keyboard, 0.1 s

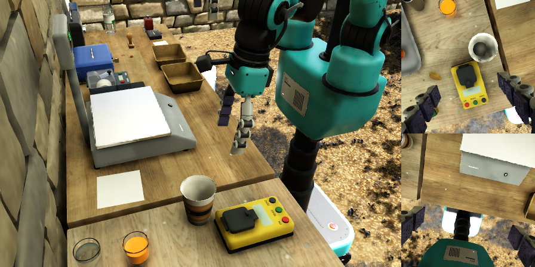R 10 279 938, 0 100 0, -31 0 95, 116. L 60 407 553, -16 99 -3, -23 -1 97, 86. Camera 717, 0 59 81, 100 0 0

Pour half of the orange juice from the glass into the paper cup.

L> a18 f13 s7 j1
